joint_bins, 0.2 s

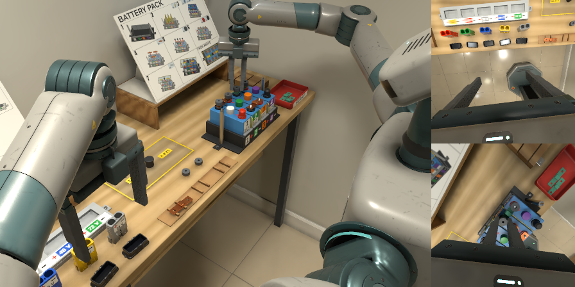R joints 105 59 -100 87 -83 93 -88, 630 -465 134, 0 0 -100, -90 -43 0, 23. L joints 124 56 -92 119 -60 103 -113, 451 287 292, 0 0 -100, 0 -100 0, 128. Torso joints 617. Base. Camera 81 565 803, 41 -67 -62, -85 -53 0

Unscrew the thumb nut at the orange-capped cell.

126 128 132 128 127 130 45 0 128 128 128 128 128 128 128 255 128 128 128 128
